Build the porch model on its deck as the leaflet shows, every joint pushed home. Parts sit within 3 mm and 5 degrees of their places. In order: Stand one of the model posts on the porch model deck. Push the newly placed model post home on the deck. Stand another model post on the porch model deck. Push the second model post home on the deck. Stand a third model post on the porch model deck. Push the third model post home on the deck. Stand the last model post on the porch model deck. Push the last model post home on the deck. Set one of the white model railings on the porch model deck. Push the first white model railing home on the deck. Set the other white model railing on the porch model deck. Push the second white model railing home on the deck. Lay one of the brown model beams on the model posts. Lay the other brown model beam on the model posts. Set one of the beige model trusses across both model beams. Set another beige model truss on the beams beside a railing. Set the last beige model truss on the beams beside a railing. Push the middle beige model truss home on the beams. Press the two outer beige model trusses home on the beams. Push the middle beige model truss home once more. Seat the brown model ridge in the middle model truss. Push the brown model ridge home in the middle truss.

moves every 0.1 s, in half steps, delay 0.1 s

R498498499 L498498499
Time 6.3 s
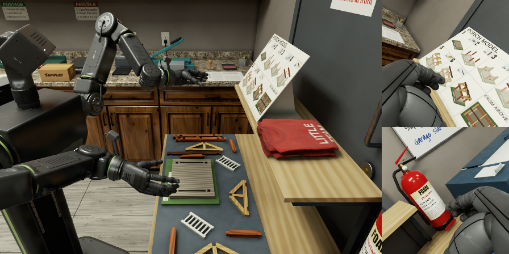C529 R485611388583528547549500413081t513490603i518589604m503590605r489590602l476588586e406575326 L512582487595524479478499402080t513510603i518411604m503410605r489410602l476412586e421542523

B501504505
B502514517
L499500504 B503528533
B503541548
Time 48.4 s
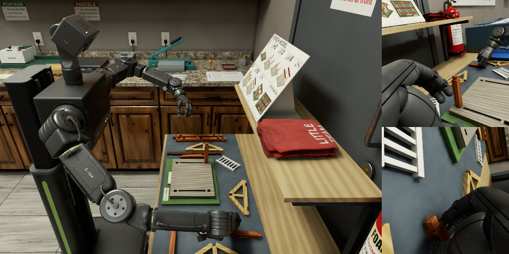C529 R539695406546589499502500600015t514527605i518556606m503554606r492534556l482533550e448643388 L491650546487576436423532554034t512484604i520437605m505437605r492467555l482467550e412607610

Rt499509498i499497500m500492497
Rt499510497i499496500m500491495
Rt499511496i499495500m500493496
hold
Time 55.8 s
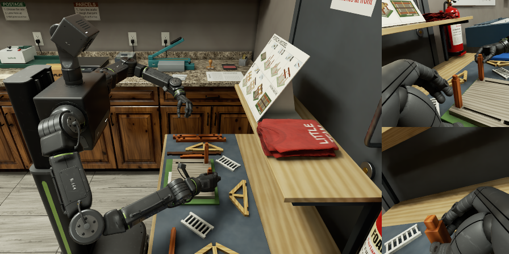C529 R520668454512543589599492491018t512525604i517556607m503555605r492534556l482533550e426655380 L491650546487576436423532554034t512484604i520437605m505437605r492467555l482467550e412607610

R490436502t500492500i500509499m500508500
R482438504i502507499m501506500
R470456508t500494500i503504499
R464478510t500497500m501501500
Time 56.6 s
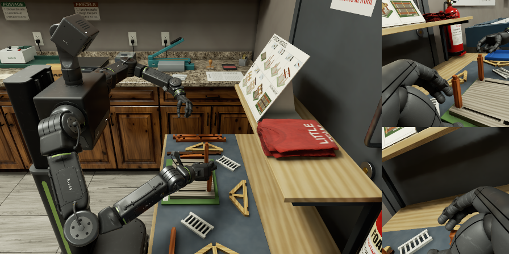C529 R514657456512543589599492491033t512517604i519563606m505563605r492534556l482533550e424654378 L490650546487576436423532554034t512484604i520437605m505437605r492467555l482467550e412607610

R498506498
R496512498502500498500
R496516498
R498516500
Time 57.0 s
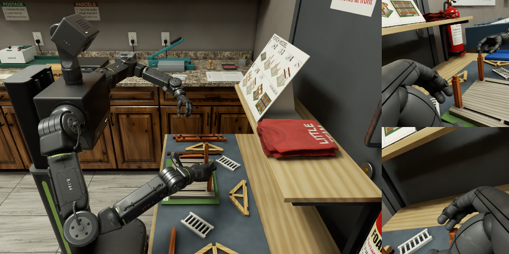C529 R514659456512542590599491491033t512517604i520563606m505563605r492534556l482533550e423655378 L491650546487576436423532554034t512484604i520437605m505437605r492467555l482467550e412607610

R498516500
R498520500
R498518500
R498514498
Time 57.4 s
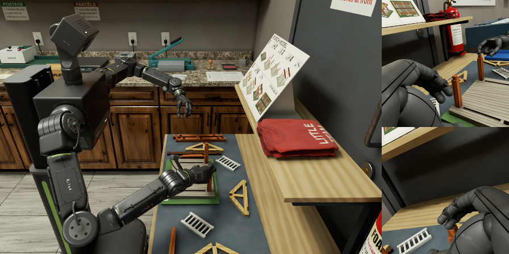C529 R514661456512542590599490491034t512517604i520563606m506563605r492534556l482533550e423655378 L490650546487576436423532554034t512484604i520437605m505437605r492467555l482467550e412607610

R498504498m498499500
R498496498
hold
hold
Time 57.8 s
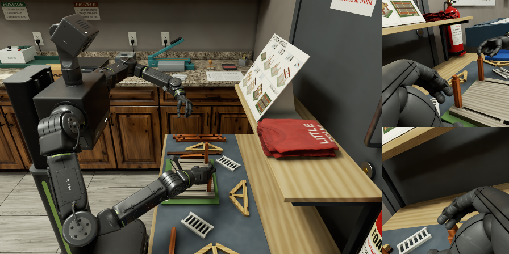C529 R514661456512542590599490491034t512517604i520563606m505563605r492534556l482533550e423655378 L491650546487576436423532554034t512484604i520437605m505437605r492467555l482467550e412607610

hold
R498490500498500502500m499499500
R498480498496500502500
R502468496488500504500
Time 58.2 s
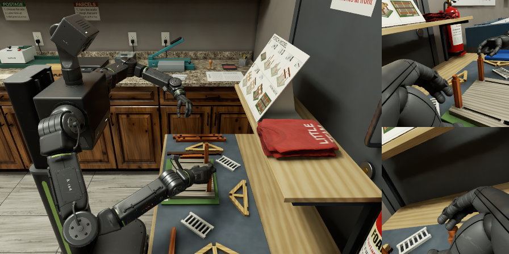C529 R514659456512543589599491491033t512517604i520563606m505562605r492534556l482533550e423655378 L491650546487576436423532554034t512484604i520437605m505437605r492467555l482467550e412607610

R506462490478500506500
R510468486468498508500m501500500
R512478482462498508500
R516498478458498510500
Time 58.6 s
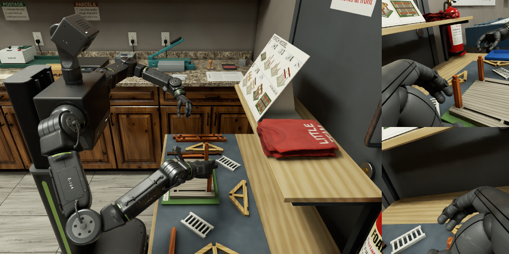C529 R515655454509557581600494493033t512517604i520563606m505562605r492534556l482533550e428651377 L491650546487576436423532554034t512484604i520437605m505437605r492467555l482467550e412607610

R518512480456500510500
R518526484458500510500
R516534492460500508500
R510534498470500508500
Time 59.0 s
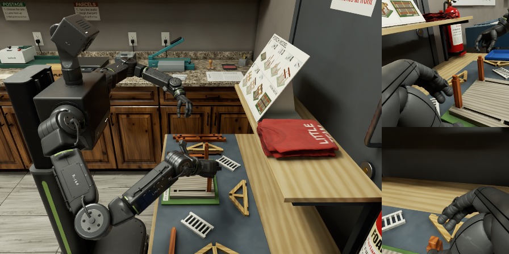C529 R518659451505576565600498494033t512517604i520563606m505562605r492534556l482533550e435647378 L491650546487576436423532554034t512484604i520437605m505437605r492467555l482467550e412607610

R506530504480500504500
R502518504490500502500
hold
hold
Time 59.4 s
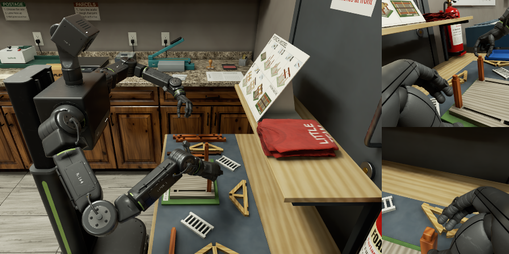C529 R519663451503582558600500495033t512517604i520563606m505562605r492534556l482533550e437647380 L491650546487576436423532554034t512484604i520437605m505437605r492467555l482467550e411607610

hold
R498504504
R498510508
R500518514498500500500
R500522516
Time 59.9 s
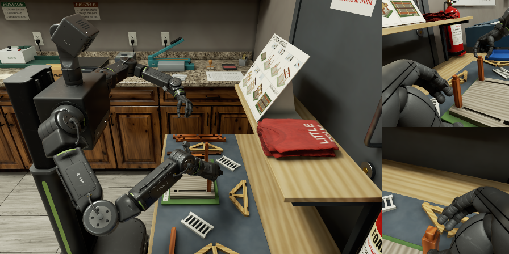C529 R519665452503582557600500495033t512517604i520563606m505562605r492534556l482533550e438648381 L491650546487576436423532554034t512484604i520437605m505437605r492467555l482467550e411607610

R500522516498502500500
R498518512
R498510506
hold
